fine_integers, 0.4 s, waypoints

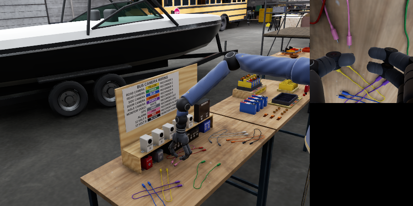R 824 -318 75, 5 14 -99, -93 38 1, 22, tips 0 -23 159, 15 22 160, -15 22 160. Base. Camera 553 1134 1012, 26 -90 -35, -97 -26 -5
82388,-31835,7515,-16832,25090,1322,2177,0,-2276,15878,1517,2151,16003,-1517,2151,16003,0,0,0

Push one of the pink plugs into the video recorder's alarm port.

85061,-32160,4015,-16793,25108,1356,2091,0,-2339,15836,1517,2161,15995,-1517,2161,15995,-16,-15,12
